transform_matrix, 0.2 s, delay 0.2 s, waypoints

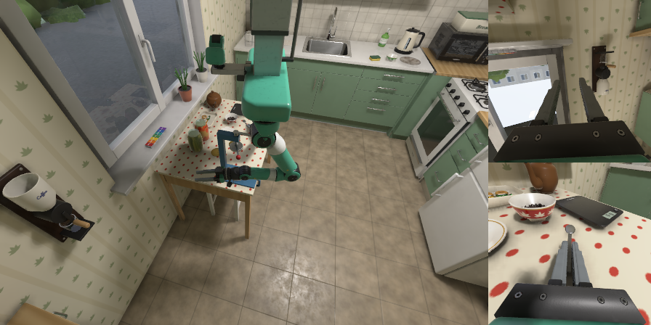R 104 -549 12, 47 -81 -35, -87 -50 0, 8. L 318 228 285, 99 8 -10, -8 100 0, 38. Base. Camera 26 906 1174, 5 -66 -75, -100 -7 0
right matrix: 0.177 -0.866 0.467 0.104 -0.304 -0.500 -0.811 -0.549 0.936 0.001 -0.352 0.012; gripper: 0.008
left matrix: -0.101 -0.084 0.991 0.318 -0.010 0.996 0.083 0.228 -0.995 -0.001 -0.102 0.285; gripper: 0.038
base: 0.000 0.000 0.000

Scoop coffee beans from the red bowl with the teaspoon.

right matrix: 0.184 -0.867 0.463 0.104 -0.312 -0.498 -0.809 -0.549 0.932 0.004 -0.363 0.015; gripper: 0.000
left matrix: -0.107 -0.090 0.990 0.318 -0.004 0.996 0.090 0.228 -0.994 0.006 -0.107 0.285
base: 0.000 0.000 0.001
